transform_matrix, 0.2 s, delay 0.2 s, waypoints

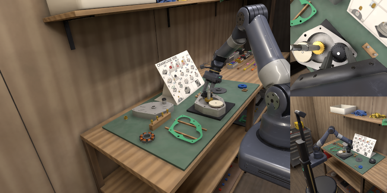R 489 -251 93, 19 38 -91, 89 -45 0, 41. Base. Camera -8 766 581, 66 -64 -40, -73 -67 -13
matrix: 0.409 0.893 0.189 0.489 0.809 -0.450 0.379 -0.251 0.423 -0.002 -0.906 0.093; gripper: 0.041
base: 0.000 0.000 0.000

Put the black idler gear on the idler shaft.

matrix: 0.406 0.894 0.188 0.488 0.812 -0.448 0.376 -0.250 0.420 0.000 -0.908 0.092; gripper: 0.051
base: 0.000 0.001 0.000
